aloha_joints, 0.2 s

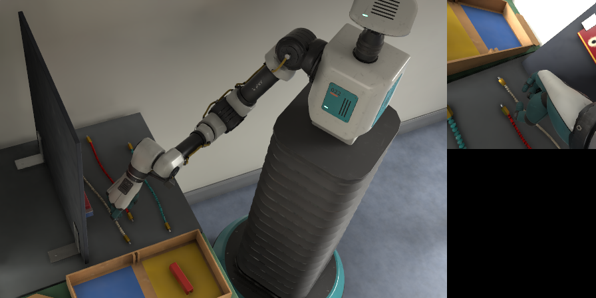R joints 12 23 88 17 -65 2, 505 -396 61, -3 -7 -100, 100 -7 -3, 14, tips 17 27 106, 17 67 107, 6 44 75, -10 40 66, -22 39 60. Torso joints 392. Base. Camera 1317 264 1681, -58 -27 -77, -56 82 13
[0.217, 0.402, 1.536, 0.299, -1.128, 0.043, 0.14, 0.017, 0.027, 0.106, 0.017, 0.067, 0.107, 0.006, 0.044, 0.075, -0.010, 0.040, 0.066, -0.022, 0.039, 0.060, 0.392, 0.000, 0.000, 0.000]

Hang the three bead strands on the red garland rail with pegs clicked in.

[0.191, 0.453, 1.520, 0.441, -1.049, 0.185, 0.14, 0.017, 0.027, 0.106, 0.017, 0.068, 0.107, 0.006, 0.044, 0.075, -0.010, 0.040, 0.066, -0.021, 0.039, 0.060, 0.392, 0.000, 0.000, 0.000]
